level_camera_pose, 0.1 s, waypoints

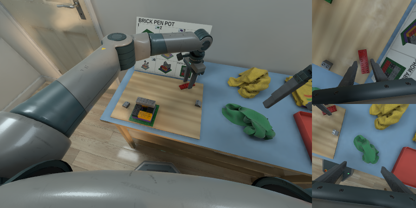R 437 332 214, 0 100 0, 100 0 -7, 128. L 189 537 500, 0 100 0, -34 0 94, 48. Camera 569, 0 84 55, 100 0 0
R609583304500600500600500493128 L547634375500600500466500594048

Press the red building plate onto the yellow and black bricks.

R609583303500600500600500493128 L547637375
